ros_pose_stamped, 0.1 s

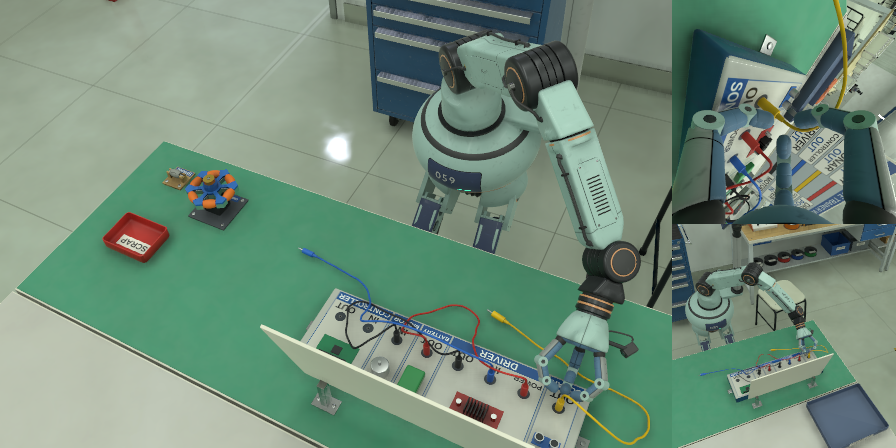R 587 421 87, 83 0 -55, 55 -2 83, 26, tips 0 -21 133, 18 10 133, -18 10 133. Base. Camera 1199 421 1191, -54 -38 -75, -48 87 -9
pose: {position: {x: 0.5869, y: 0.4214, z: 0.0873}, orientation: {x: 0.629, y: 0.617, z: 0.338, w: 0.332}}
gripper: {position: 0.0257}
thumb: {thumb_x: 0.0000, thumb_y: -0.0209, thumb_z: 0.1325}
index: {index_x: 0.0180, index_y: 0.0104, index_z: 0.1328}
middle: {middle_x: -0.0180, middle_y: 0.0103, middle_z: 0.1327}
base: {forward: 0.0000, left: 0.0000, turn_left: 0.000}

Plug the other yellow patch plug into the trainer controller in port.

pose: {position: {x: 0.5741, y: 0.4223, z: 0.0950}, orientation: {x: 0.629, y: 0.617, z: 0.338, w: 0.332}}
gripper: {position: 0.0239}
thumb: {thumb_x: 0.0000, thumb_y: -0.0206, thumb_z: 0.1325}
index: {index_x: 0.0172, index_y: 0.0097, index_z: 0.1324}
middle: {middle_x: -0.0175, middle_y: 0.0098, middle_z: 0.1327}
